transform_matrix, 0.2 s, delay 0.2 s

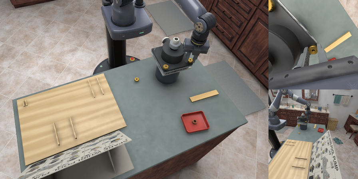R 571 198 1035, 0 0 -100, 41 91 0, 24. Base. Camera 1114 -317 1782, -51 21 -83, 33 94 3
matrix: -0.910 0.414 0.004 0.571 0.414 0.910 -0.004 0.198 -0.005 -0.002 -1.000 1.035; gripper: 0.024
base: 0.000 0.000 0.000

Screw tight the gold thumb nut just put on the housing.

matrix: -0.157 0.988 0.002 0.571 0.988 0.157 0.001 0.199 0.000 0.002 -1.000 1.032; gripper: 0.000
base: 0.000 0.000 0.001
